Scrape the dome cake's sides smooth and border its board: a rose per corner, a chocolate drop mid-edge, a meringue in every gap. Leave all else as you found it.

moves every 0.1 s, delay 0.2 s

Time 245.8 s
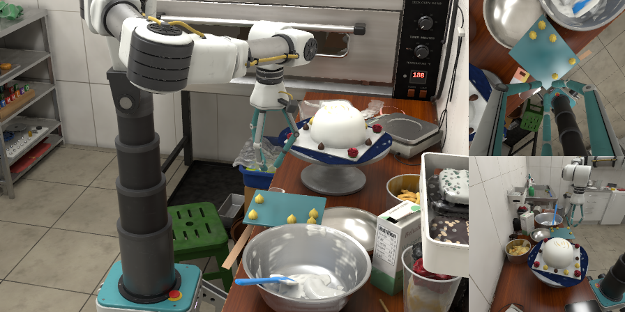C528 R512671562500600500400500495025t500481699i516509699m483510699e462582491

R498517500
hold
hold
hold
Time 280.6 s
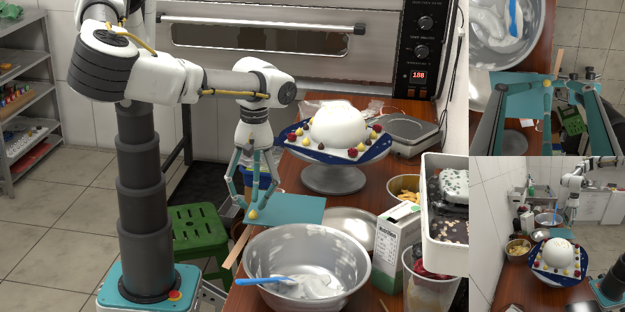C528 R504682542500600500423500563025t500481699i517509700m483510700e442582486

R499515501t500499500
R499516501m499500500
R500513501
R499509501
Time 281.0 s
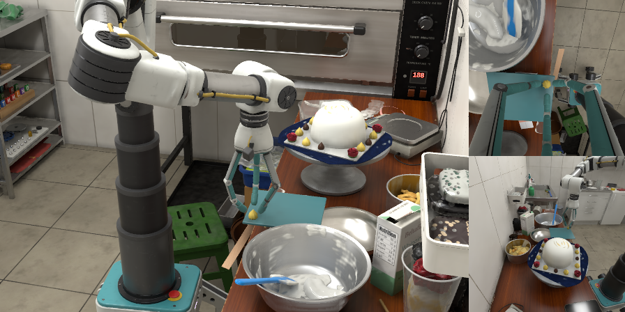C528 R504685542500600500423500563029t500479699i518510700m482511700e442583486

hold
R499501502
hold
hold
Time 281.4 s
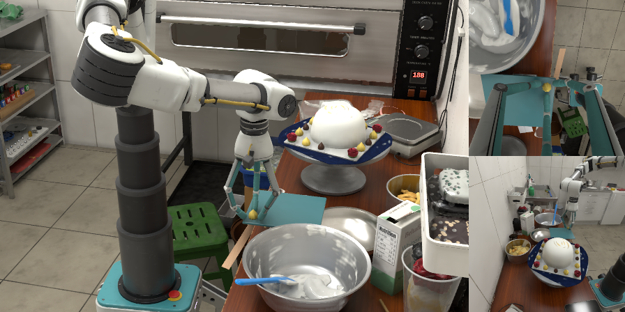C528 R504689542500600500423500563029t500479699i518510700m482510700e443584486

Rt500505500i494497500m505497500
hold
Rt500505500m505497500
Rt500505500i494497500m505497500
Rt500501500i498499499m501499499
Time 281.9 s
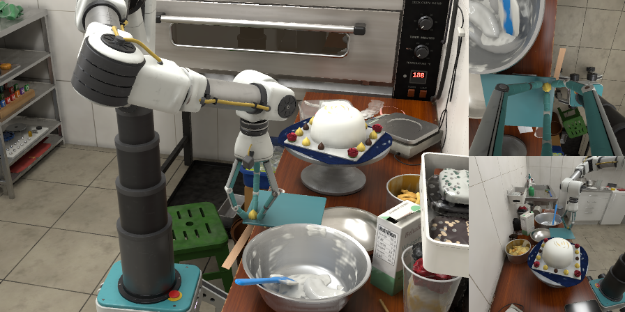C528 R504689542500600500423500563020t500483699i514508700m485508700e444584486

Rt500503499i494496498m505497498
hold
Ri495497498
hold
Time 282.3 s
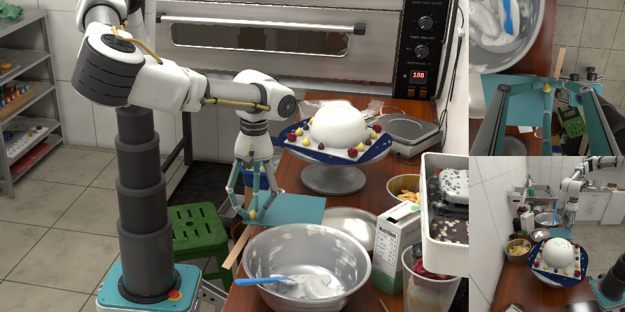C528 R504689542500600500423500563017t500484700i513507700m486507700e444584486

hold
R499498501
R499497501
R501492503500499499500
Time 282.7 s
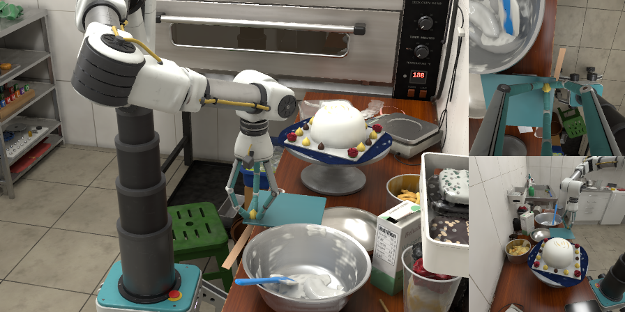C528 R504689542500600500423500563017t500485700i512507700m487507700e444584486

R504486506500497499500e501494500
R513482514500492500500
R526481525500485500500
R538481536500479500500
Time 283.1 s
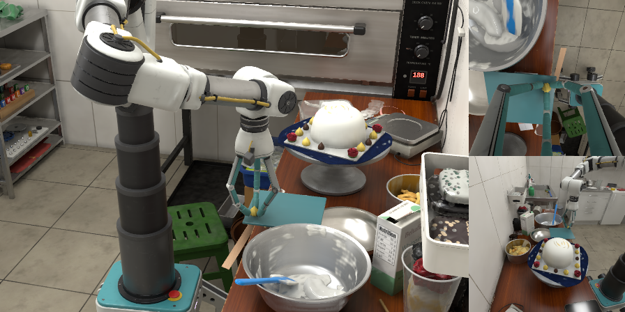C528 R505687543501600500421500562017t500485700i512507700m487507700e443583486

R547480543499474500500
R550479547499472500500
R551479549500471500500
R551479549500471500500e559497531
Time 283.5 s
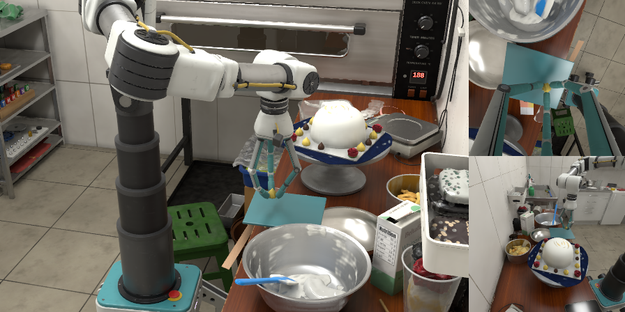C528 R517681554500600500409500542017t500485700i512507700m487507700e457583490

R551480549500470499500e557493534
R551479549500470499500
R551479549500471499500
R549480547500472499500
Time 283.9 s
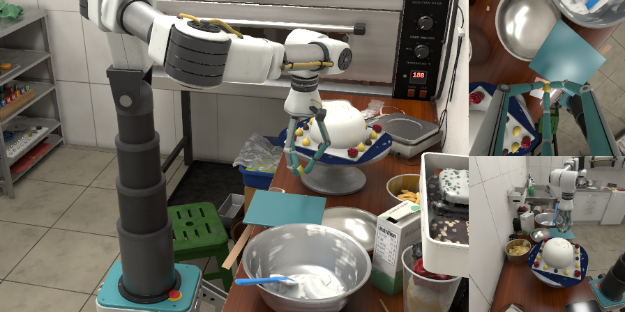C528 R534674570500600500400500509017t500485700i512507700m487507700e478582500

R545482543500474499500
R538489537500478499500
R529500530500483500500
R519510521500489500500
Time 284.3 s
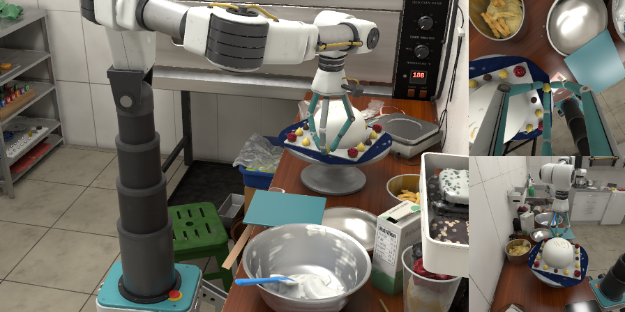C528 R550668585500600500403500478017t500485700i512507700m487507700e495580514

R510516513
R503515506
hold
hold
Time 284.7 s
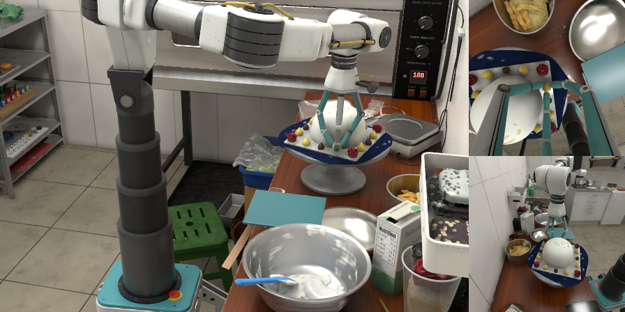C528 R557671591499600500406499466017t500485700i512507700m487507700e502582523

hold
hold
Rt500502499i498498499m503499499
Rt500499500i500500501m500500501
Ri501501500m499500500
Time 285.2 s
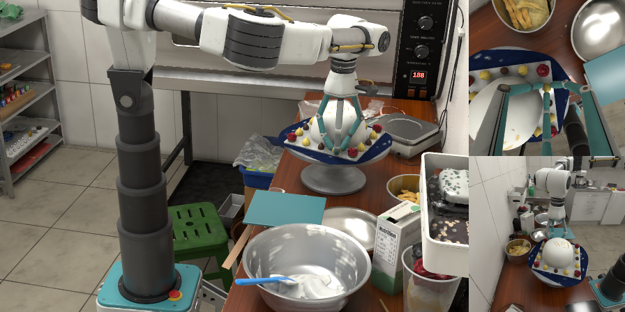C528 R557673592500600500406500466017t500485700i512507700m487507700e502583523

Rt500498500i501501500m498501500
Rt500498500i502501499m498501499
Rt500497500i503501500m497502500
Rt500498500i503502500m498501500
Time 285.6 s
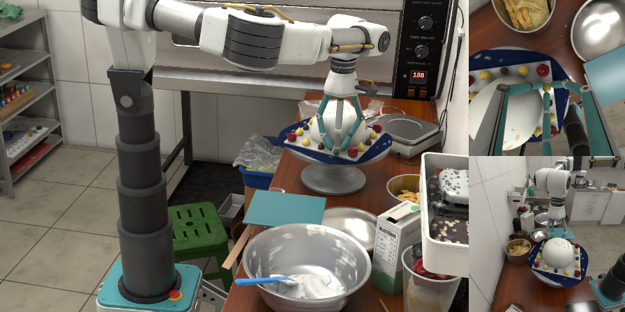C528 R557673592500600500406500466020t500483700i513508700m485508700e502583523

Ri502501500m499501500
R499493501
R499481499
R499465496
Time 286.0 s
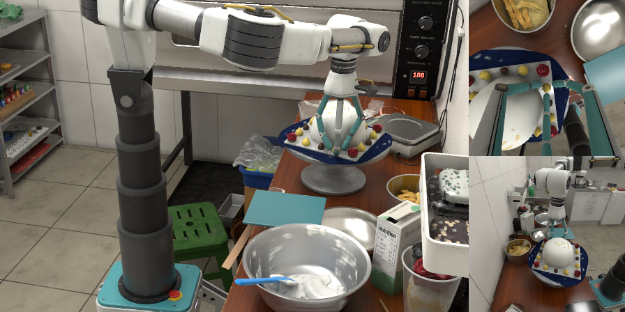C528 R557673592500600500406500466026t500480700i517510700m483509700e502583523

R498451493
R497442489
R496437487
R496439484500500500500
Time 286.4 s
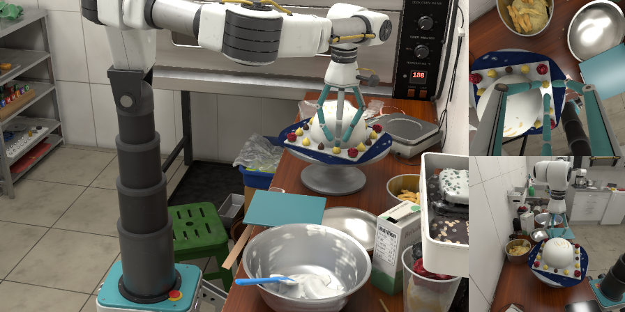C528 R557665590500600500406500466026t500480700i517510700m483510700e501579522

R495443483e487472487
R495452483
R496460484
R496474488
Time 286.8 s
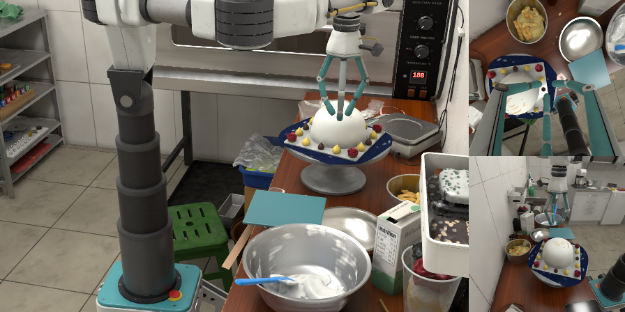C528 R556645585501600500406501466026t500480700i517510700m483510700e498570517

R497488491
R498499495
hold
hold
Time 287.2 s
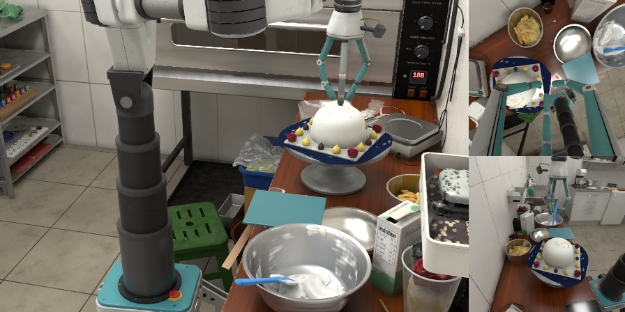C528 R555635580500600501406501466026t500480700i517510700m483510700e495565514

hold
hold
hold
hold
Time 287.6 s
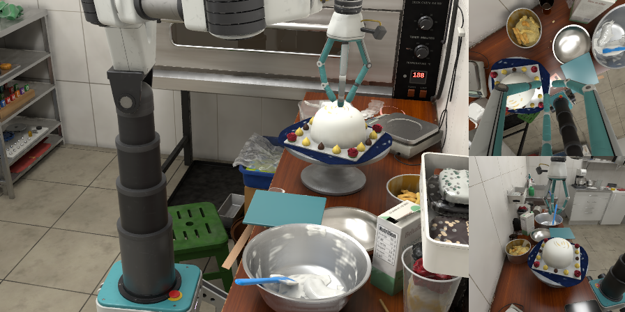C528 R555636579500600500406500466026t500480700i517510700m483510700e494566514

hold
hold
hold
hold
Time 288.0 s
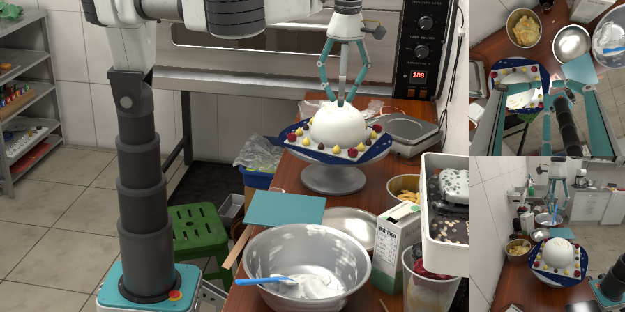C528 R555636579500600500406500466026t500480700i517510700m483510700e494566514

hold
hold
hold
hold
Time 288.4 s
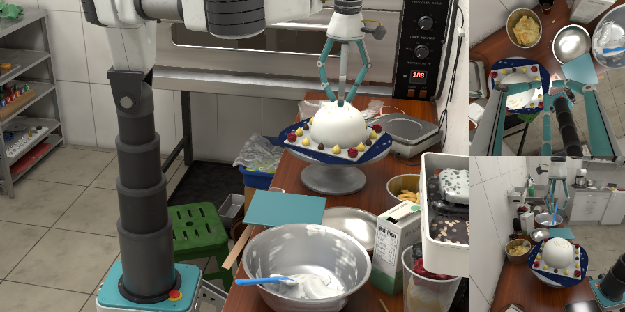C528 R555636579500600500406500466026t500480700i517510700m483510700e494566514

done
